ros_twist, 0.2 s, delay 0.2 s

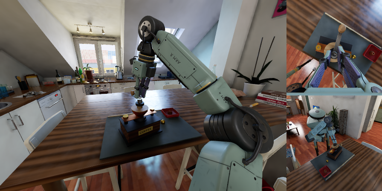R 655 133 217, 17 23 -96, 85 -52 3, 18. Base. Head 13 19. Camera 247 21 353, 92 21 -32, 22 -97 0

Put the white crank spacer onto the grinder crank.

twist: {linear: {x: -0.001, y: -0.002, z: -0.002}, angular: {x: 0.00, y: 0.00, z: 0.00}}
gripper: {position: 0.016}
cmd_vel: {linear: {x: 0.000, y: 0.000}, angular: {z: 0.00}}
head: {pan: 0.00, tilt: 0.00}
